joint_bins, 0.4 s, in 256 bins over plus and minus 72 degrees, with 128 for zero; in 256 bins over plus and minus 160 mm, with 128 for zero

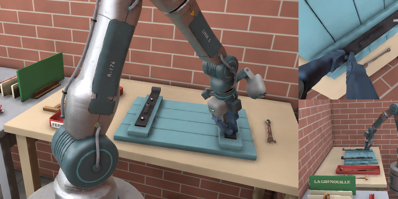R joints 41 12 124 -3 21 94, 412 -338 57, 29 -27 -92, 68 -62 39, 10. Torso joints 29. Base. Camera -460 -280 518, 88 23 -41, 27 -96 4

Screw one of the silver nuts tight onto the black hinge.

122 129 126 98 134 186 27 128 128 128 128
